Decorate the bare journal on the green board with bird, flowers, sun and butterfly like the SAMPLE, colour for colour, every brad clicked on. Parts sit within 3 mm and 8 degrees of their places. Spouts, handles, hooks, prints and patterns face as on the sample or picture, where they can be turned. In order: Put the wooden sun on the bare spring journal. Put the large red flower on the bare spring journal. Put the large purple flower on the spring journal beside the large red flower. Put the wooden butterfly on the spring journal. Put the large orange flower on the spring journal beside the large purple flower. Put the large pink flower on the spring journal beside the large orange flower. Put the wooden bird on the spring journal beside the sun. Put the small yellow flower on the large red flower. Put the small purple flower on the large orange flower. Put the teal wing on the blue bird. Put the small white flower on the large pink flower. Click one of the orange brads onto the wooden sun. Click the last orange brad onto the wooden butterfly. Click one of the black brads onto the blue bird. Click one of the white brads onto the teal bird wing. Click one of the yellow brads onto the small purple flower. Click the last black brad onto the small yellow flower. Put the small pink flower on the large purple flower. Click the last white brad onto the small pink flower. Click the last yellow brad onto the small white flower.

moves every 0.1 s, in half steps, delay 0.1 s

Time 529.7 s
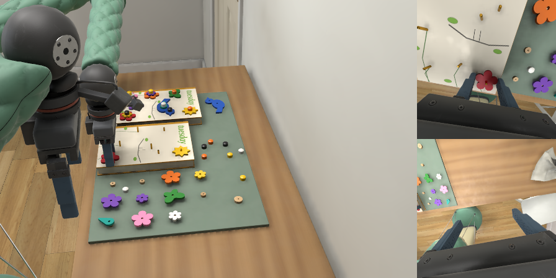C534 R453612382500600500519500402110e383613294 L436686499500600500513500401046e414601619

hold
L497498501500500500510
L497498501500500500509
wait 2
L497490501
L497478501
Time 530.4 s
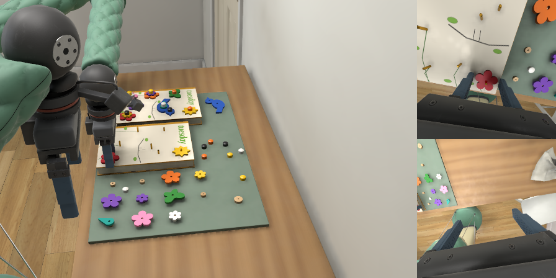C534 R453612382500600500519500402110e383613294 L436686499500600500513500401055e414601619

L501470489500498500500
L504466468500492500500e518480467
L511474440500486500504e537476438
L516484413500478500500e554482411
L519498396500474500500e564490396
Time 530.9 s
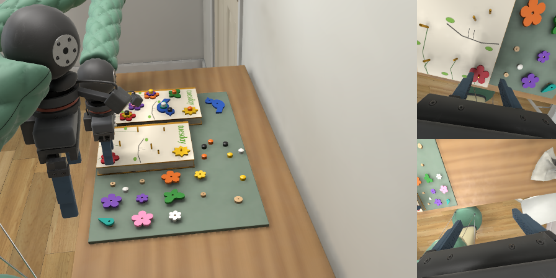C534 R452612383500600500519500402110e383613294 L437680492500600500519500402059e417596613

L521504393500474500500e563496391
R496496503 L517516407498478499500e553504404
L512532424498480499500
L508536449498486499500
L502528471500492500500
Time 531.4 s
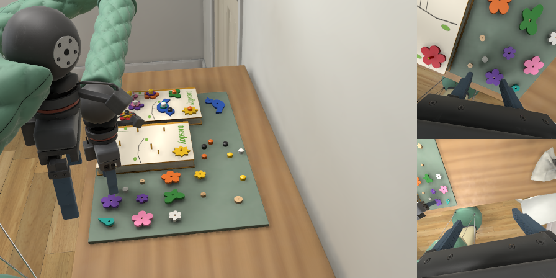C534 R453612382500600500519500402110e384613294 L442683467500600500539500408059e430594588

L502512488
L499502497
hold
hold
hold
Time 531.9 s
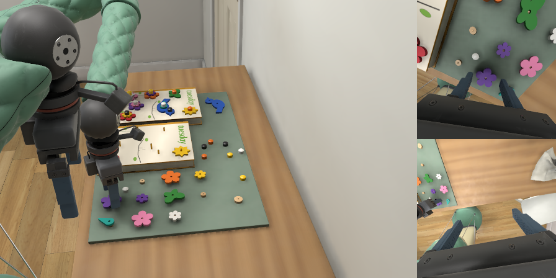C534 R452612382500600500519500402110e383613294 L443687463500600501542501409059e433596584

hold
L496504503
L496512503498500499500
L496514503
L498512503
L499506502
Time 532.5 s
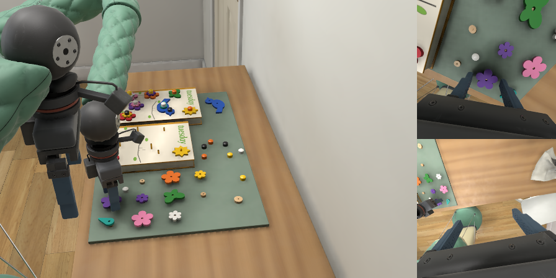C534 R453612382500600500519500402110e383613294 L442690463500600500542500409059e433598584

L499502502
hold
L497498501500500500475
hold
hold
hold
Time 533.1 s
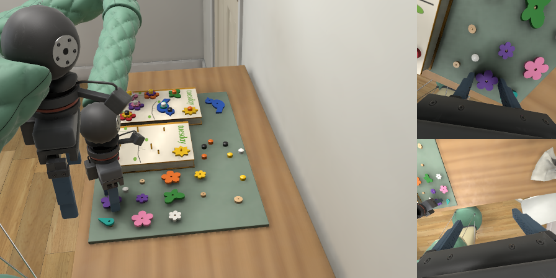C534 R453612382500600500519500402110e383613294 L442691463500600500542500409047e434598584

L499494502
L498486503
L498472508500502500500
L496454532500506500500e482482529
L495440559500510500500e466478557
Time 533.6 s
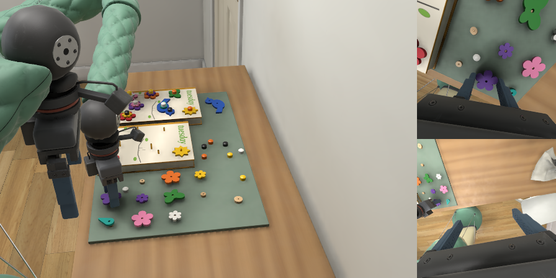C534 R453612382500600500519500402110e383613294 L442687464500600500541500409046e433597585

L493450587500514500500e456490583
L492474605500518500500e451508596
L493490615500518500500e445518602
L492496617502520501500e442520600
L492498612502520501500e439522597
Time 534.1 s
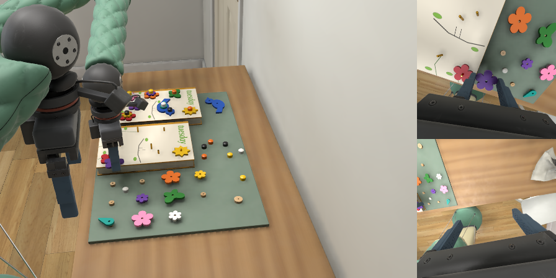C534 R452612383500600500519500402110e383613294 L441679486500600499530499404046e420595607

L493498608500518500500e436524590
L492498592500514500500
L493498570502512501500
L496500544
L497504521500504500500
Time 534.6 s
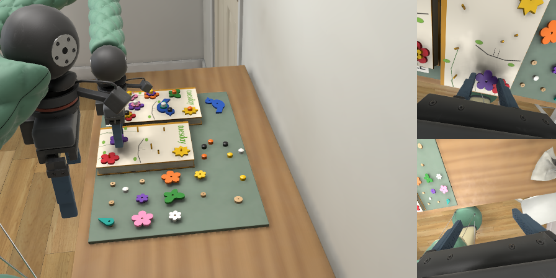C534 R452612382500600500519500402110e383613294 L440679512500600500514500401046e405600629

L498502508
hold
hold
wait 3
L496500503
L495502504501502498500
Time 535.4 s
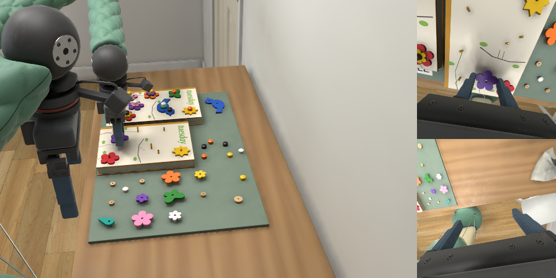C534 R453612382500600500519500402110e383613294 L440680513500600500514500401046e403601632

L497506505
L498508503
L497510501
L497510501
L497512501
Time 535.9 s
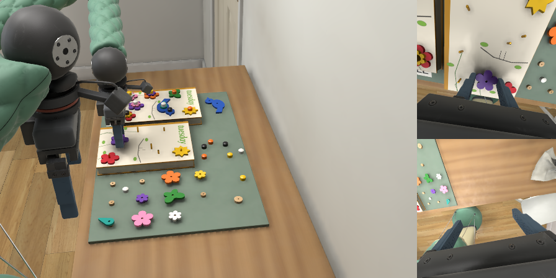C534 R453612382500600500519500402110e383613294 L440682514500600500513500401046e403602632

L497510501
L497508501
L499508502
hold
hold
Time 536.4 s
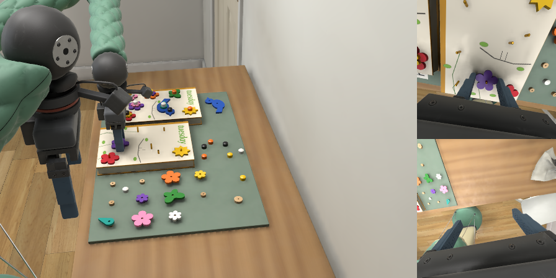C534 R453612382500600500519500402110e383613294 L440685514500600500513500401046e404604632

L497498501
hold
L497498501500500500510
L497498501500500500508
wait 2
L499496502
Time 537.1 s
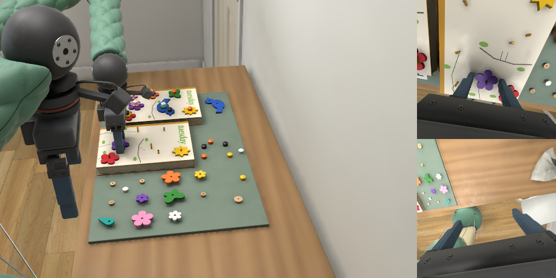C534 R453612382500600500519500402110e383613294 L440686514500600500513500401054e404604632

L499486502e501494498
L501474498e501486494
L511466483500504500500e514482478
L527468464500508500508
L547478439500514500500
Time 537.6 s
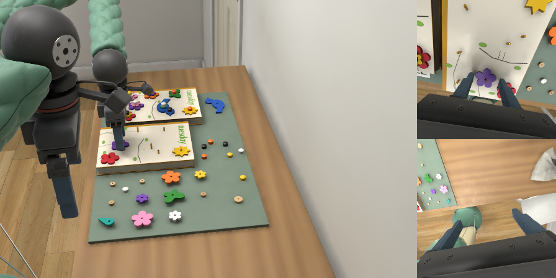C534 R452612382500600500519500402110e383613294 L441682513500600500512500401054e404601630

L562492422500520500500
L571498414500522500500e577508410
L571498414498522499500e571508409
L570496411498522499500e569510405
L569498413498522499500e565518408
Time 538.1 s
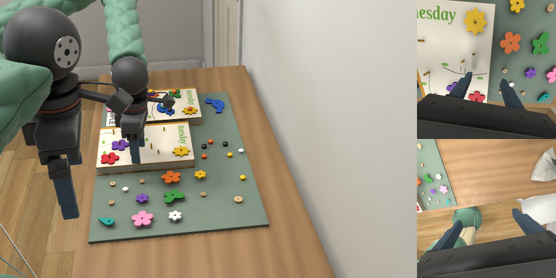C534 R453612382500600500519500402110e383613294 L455679496500600500497500400062e420600611

L568500414501520498500e561520406
L566508418499520497500e557524406
L555524430499518497500e546530421
L542536450498514499500e537536438
L525534471
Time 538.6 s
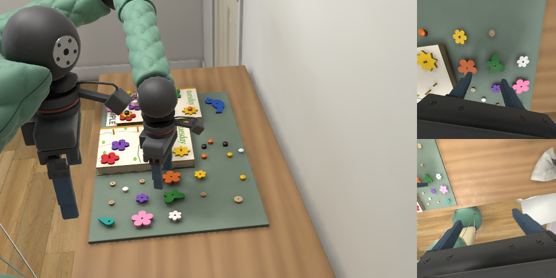C534 R453612382500600500519500402110e383613294 L474682472500600500478500403062e433604590

L512520486498504499500
hold
hold
hold
hold
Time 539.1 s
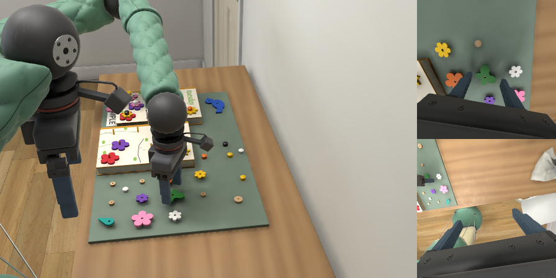C534 R452612382500600500519500402110e383613294 L477687467500600500474500404062e436608585

hold
hold
L499504502
L499512502
L498514503
L496512503501500498500
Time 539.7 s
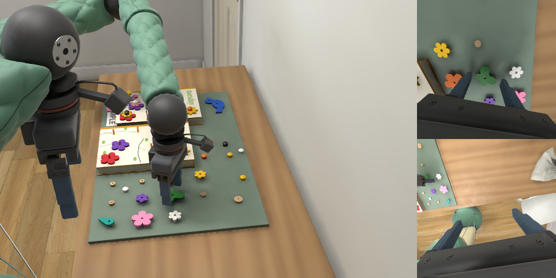C534 R452612382500600500519500402110e383613294 L478688467500600500474500404062e437608585

L497506501
L497502501
hold
L499498502500500500475
hold
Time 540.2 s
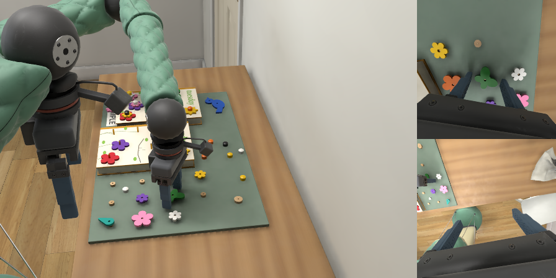C534 R453612382500600500519500402110e383613294 L477691467500600500474500404062e437609585

hold
hold
L497496501
L496486503
L495472509500496500500
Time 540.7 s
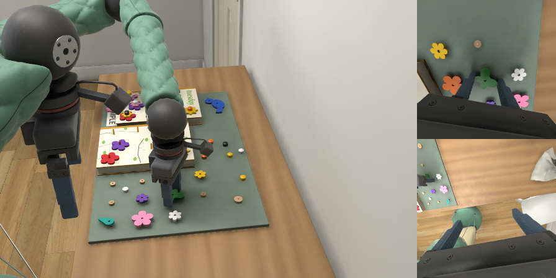C534 R453612382500600500519500402110e383613294 L478691467500600500474500404049e437609584

L494454527500486500500
L491446545500476500500e480474532
L488456562500468500500e474474543
L486478570500464500500e472486551
L486494575500462500500e472498555
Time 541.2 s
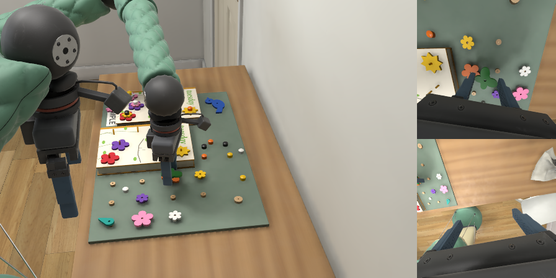C534 R452612382500600500519500402110e383613294 L476681477500600500491500400049e432603592

L487496577500460500500e469498556
L488496576500460500500e469498551
L486498575500460500500e468502553
L486498575500460500500e466500552
L485498576500460500500e465500551
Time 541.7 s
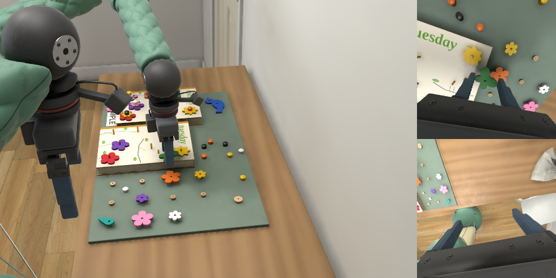C534 R453612382500600500519500402110e383613294 L473681494500600500523500403049e423601608

L488496576500460500500e463500550
L486496575500460500500e462500548
L486498575500460500500e460500547
L486498575500462500500e460504547
L487496573500462500500e461508545
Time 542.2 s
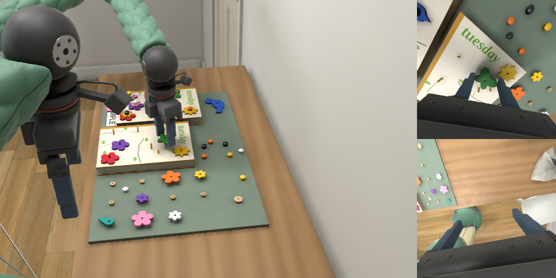C534 R453612382500600500519500402110e383613294 L470681515501600500559500419049e411600623

L488496571500464500500e461506542
L488498559500468500500e468504533
L489498544500476500500e479506521
L493500528500486500500e490504510
L497502514500494500500
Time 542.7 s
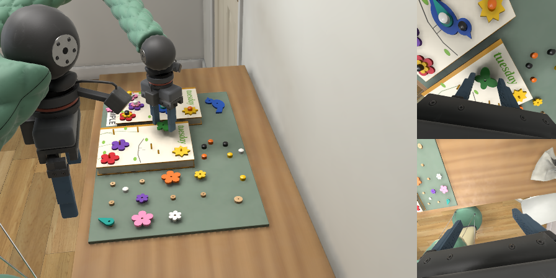C534 R452612382500600500519500402110e383613294 L468681530500600500579500438049e400600634

L499500506
hold
hold
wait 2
L498498503
hold
